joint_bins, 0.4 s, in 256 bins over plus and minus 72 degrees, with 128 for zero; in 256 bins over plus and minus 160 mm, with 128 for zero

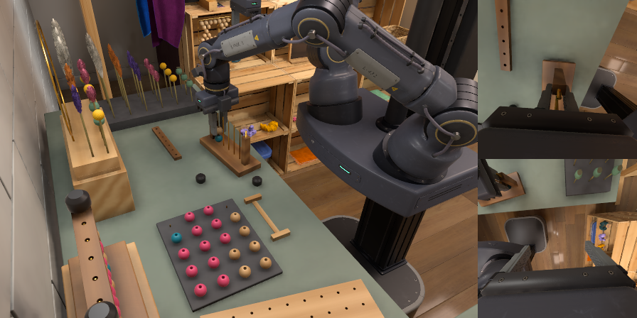R joints 15 -19 -13 116 -23 74 -23, 230 -403 252, 0 0 -100, 0 -100 0, 110. L joints -44 72 14 65 -29 64 -13, 399 -230 64, 0 0 -100, -99 -17 0, 21. Torso joints 481. Base. Camera 737 580 612, -36 -72 -60, -90 44 1

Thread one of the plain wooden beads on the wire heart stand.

128 128 128 128 128 128 128 255 128 128 128 128 128 127 128 79 128 128 128 128
